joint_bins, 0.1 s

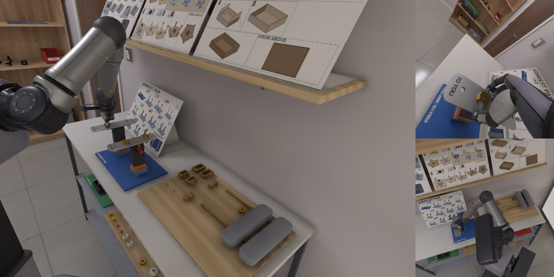R joints 136 23 18 119 30 14 -68, 486 -85 171, 0 1 -100, 90 44 0, 11, tips 14 23 90, 14 55 92, 6 37 55, -8 34 50. Torso joints 819. Base. Camera -430 -633 655, 88 9 -47, 13 -99 5

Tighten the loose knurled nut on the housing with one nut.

125 117 136 125 163 152 145 0 128 128 128 128 128 128 128 128 128 128 128 127 129 128 128 128
